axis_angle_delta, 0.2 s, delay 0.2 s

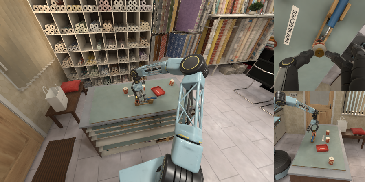R 767 -32 968, -3 -1 -100, -94 -33 4, 33, tips 0 -29 176, 30 97 175, 0 27 177, -30 97 175. Base. Camera 22 180 1692, 74 -21 -64, -27 -96 0

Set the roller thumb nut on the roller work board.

position: 0.0 0.0 0.0; rotation: 0.00 0.00 -1.00 10.0; gripper: 4.0; thumb: 0.0 -0.4 0.0; index: 0.0 2.6 -1.6; middle: 0.0 0.3 0.0; ring: 0.0 2.7 -1.7
